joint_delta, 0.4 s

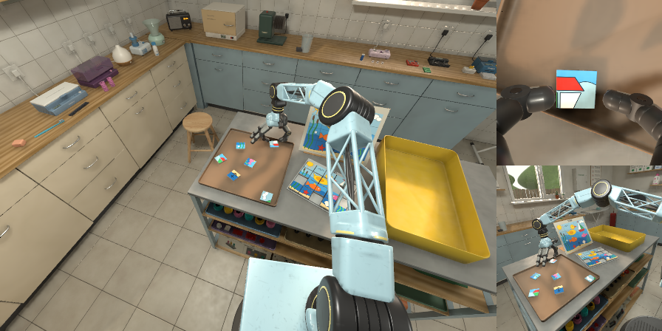R joints 3 69 34 57 -29 76 -74, 857 181 36, -25 0 -97, -18 98 4, 50, tips 0 -37 159, 30 124 157, 0 36 161, -30 124 157. Torso joints 579. Base. Camera 16 214 844, 62 8 -78, 14 -99 0

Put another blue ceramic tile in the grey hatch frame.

R501503498502499493500499t500500500i500500500m500500500r500499500 B500500500
